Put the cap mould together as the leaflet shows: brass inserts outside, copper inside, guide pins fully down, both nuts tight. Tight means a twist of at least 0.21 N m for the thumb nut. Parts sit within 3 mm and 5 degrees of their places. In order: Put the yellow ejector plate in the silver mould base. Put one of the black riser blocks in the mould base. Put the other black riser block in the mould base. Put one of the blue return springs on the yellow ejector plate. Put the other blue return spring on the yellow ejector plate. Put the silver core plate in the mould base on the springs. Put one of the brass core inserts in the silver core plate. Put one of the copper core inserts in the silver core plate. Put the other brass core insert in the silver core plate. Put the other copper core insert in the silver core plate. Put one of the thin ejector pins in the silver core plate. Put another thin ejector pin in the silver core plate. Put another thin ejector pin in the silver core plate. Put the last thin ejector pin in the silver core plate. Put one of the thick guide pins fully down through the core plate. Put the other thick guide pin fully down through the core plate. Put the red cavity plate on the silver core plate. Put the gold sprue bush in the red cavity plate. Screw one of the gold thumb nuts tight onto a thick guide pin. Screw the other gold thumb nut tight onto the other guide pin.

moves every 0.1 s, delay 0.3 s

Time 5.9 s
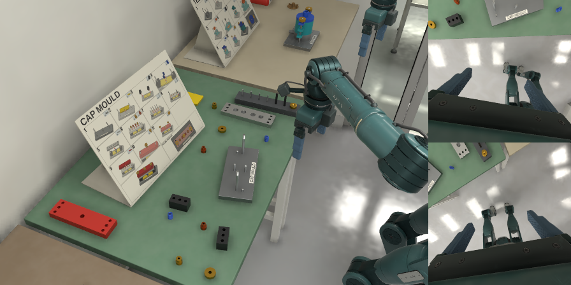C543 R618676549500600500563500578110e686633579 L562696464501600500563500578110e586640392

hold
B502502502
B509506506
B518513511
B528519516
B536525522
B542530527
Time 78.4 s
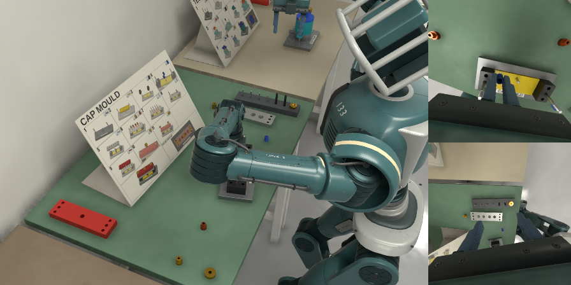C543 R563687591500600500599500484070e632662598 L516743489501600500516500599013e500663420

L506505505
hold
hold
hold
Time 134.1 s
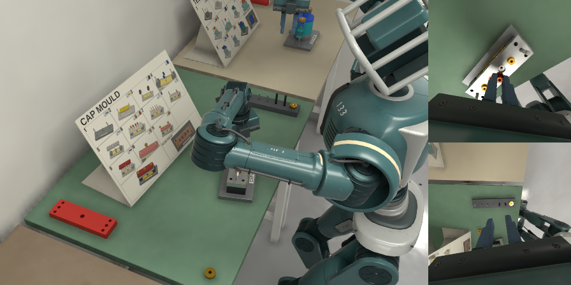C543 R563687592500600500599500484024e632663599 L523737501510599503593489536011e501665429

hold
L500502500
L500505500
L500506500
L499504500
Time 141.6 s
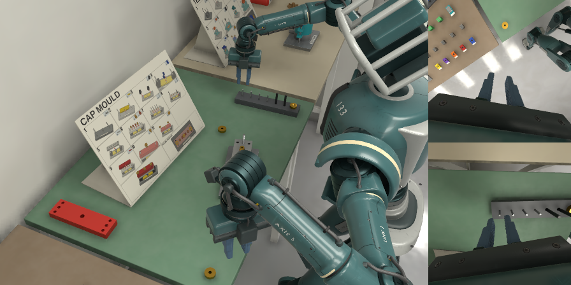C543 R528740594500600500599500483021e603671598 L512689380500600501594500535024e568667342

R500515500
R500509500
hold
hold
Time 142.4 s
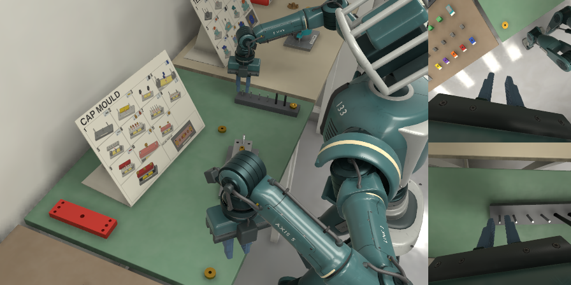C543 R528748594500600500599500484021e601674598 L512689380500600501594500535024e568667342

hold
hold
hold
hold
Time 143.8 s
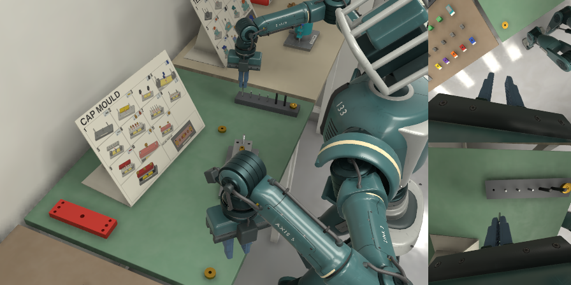C543 R527733578500600501599500484004e601669597 L512689380500600501594500535024e568667342

R496486446e476488486
R496486445e474487483
R496485445
R496486446
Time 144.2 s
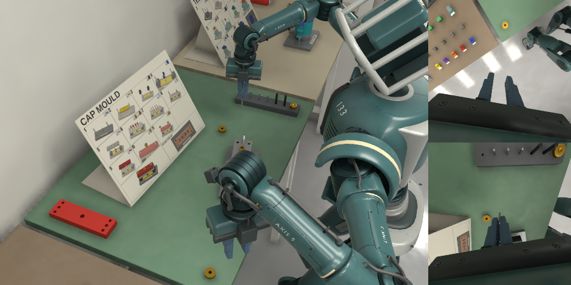C543 R525727555500600501599500484004e592663593 L512689380500600501594500535024e568668342

R496486446
R496488446
R496494445e471490469
R496501445e471493466
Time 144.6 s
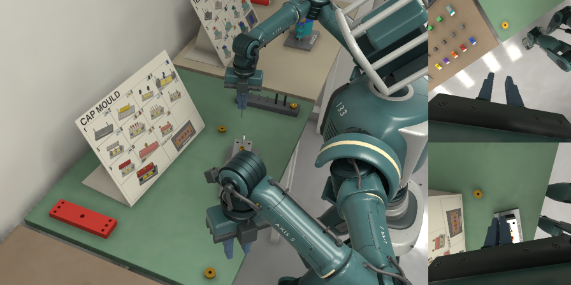C543 R523721532500600501599500484004e580658585 L512689380500600501594500535024e568668342

R496507445e470498463
R495509446e472501462
R496511449
R497513454
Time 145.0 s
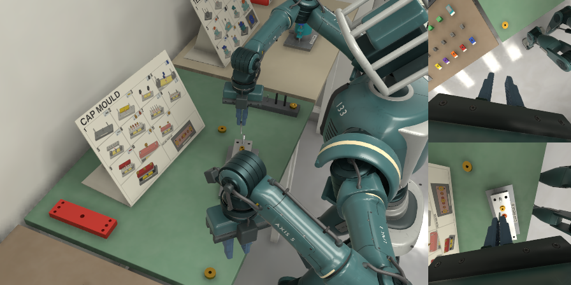C543 R522719509500600501599500484004e567654572 L512689380500600501594500535024e568668342

R498517468
R498520482
R499514494
R500506499
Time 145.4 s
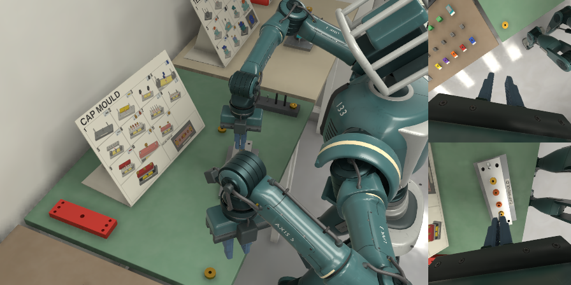C543 R520724489500600501599500484004e556656556 L512689379500600501594500535024e568668342

hold
hold
R500504500
R500508500
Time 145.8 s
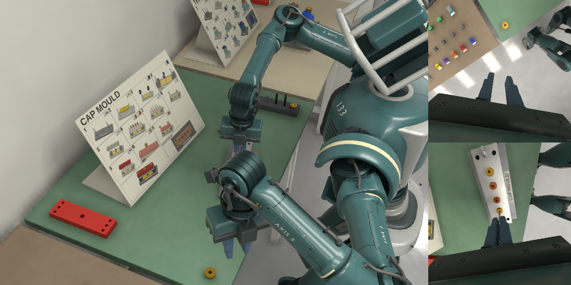C543 R520729486500600500599500484004e554658552 L512689380500600501594500535024e568668343

R500509500
R500507500
hold
R500501500
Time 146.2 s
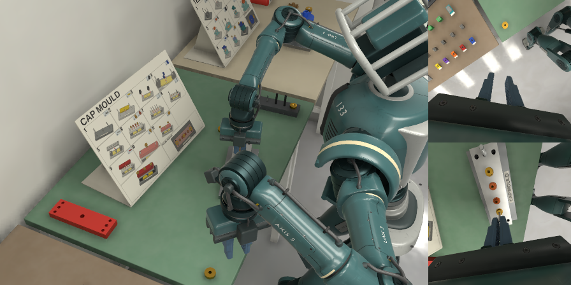C543 R520731486500600500599500484004e553659552 L512689380500600501594500535024e568668342

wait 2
R500508500
R500515500
R500518500
R500515500
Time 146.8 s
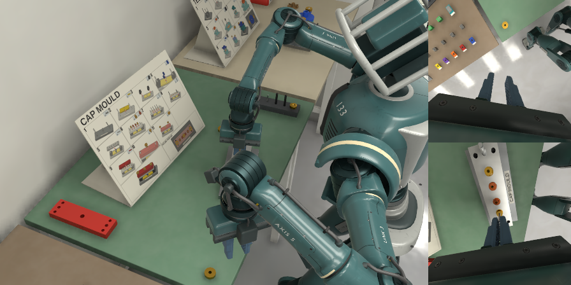C543 R520733486500600500599500484004e553660552 L512689380500600501594500535024e568668342

R500512500
R500509500
hold
hold
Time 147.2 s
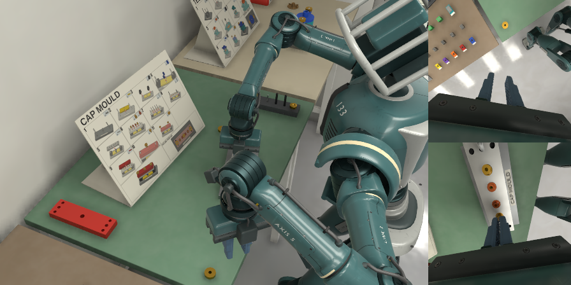C543 R520739486500600500599500484004e552664552 L512689380500600501594500535024e568668342

hold
R500500500500500500510
hold
hold
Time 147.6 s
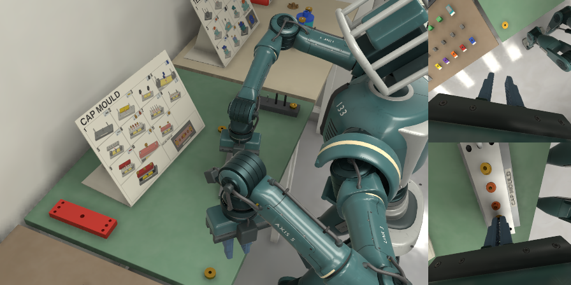C543 R520741486500600500599500484004e552665551 L512689380500600501594500535024e568668342

hold
hold
hold
hold
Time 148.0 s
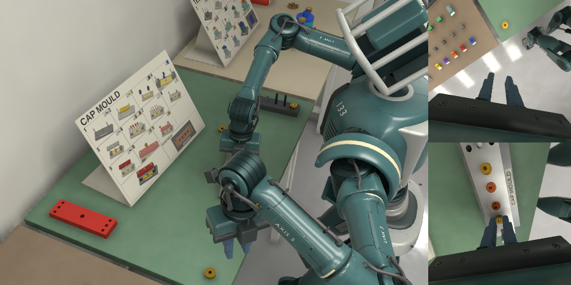C543 R520741486500600500599500484014e552665551 L512689380500600501594500535024e568668342

R501492506500500500508
R502485513
R504483528
R507487542
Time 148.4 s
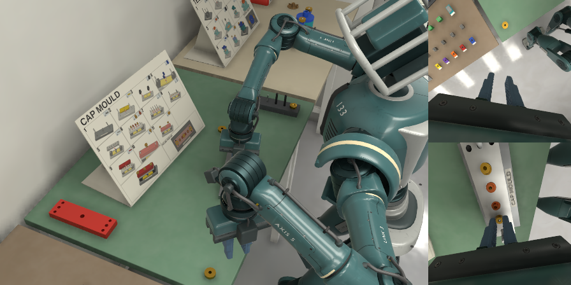C543 R520741486500600500599500484015e552665551 L512689380500600501594500535024e568668342

R507488552e526490540
R508488555
R508492555
R509497557
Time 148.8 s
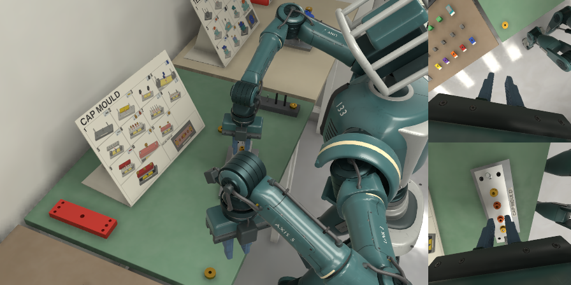C543 R522735500500600500599500484022e557661561 L512689380500600501594499535024e568668342

R509501557
R508504556
R508506556e535506527
R508507557e537506525
